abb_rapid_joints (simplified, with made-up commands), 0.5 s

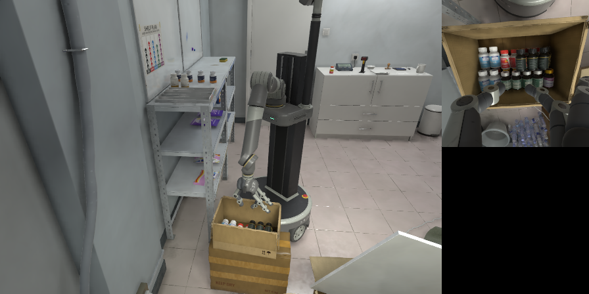R joints -32 65 -1 93 -3 26 -101, 534 285 630, 0 0 -100, -54 84 0, 40, tips 0 -33 176, 30 123 159, 0 30 178, -30 120 161. Torso joints 740. Base. Camera 1325 1140 1577, -53 -72 -46, -80 60 -3
MoveAbsJ [-31.9,64.7,-1.2,93.0,-3.3,25.9,-100.9], v10, fine, tool0;
g_MoveTo 40.0;
Set_thumb [0.0,-33.0,176.0];
Set_index [30.3,122.6,158.9];
Set_middle [0.0,30.2,177.9];
Set_ring [-30.3,120.4,160.8];
Set_torso [739.7];
Set_base [0.0,0.0,0.0];

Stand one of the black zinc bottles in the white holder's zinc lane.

MoveAbsJ [-36.0,64.7,-6.5,94.7,12.3,25.8,-80.5], v50, fine, tool0;
g_MoveTo 40.1;
Set_thumb [0.0,-32.9,175.3];
Set_index [30.3,125.3,156.1];
Set_middle [0.0,30.9,177.7];
Set_ring [-30.3,125.3,156.1];
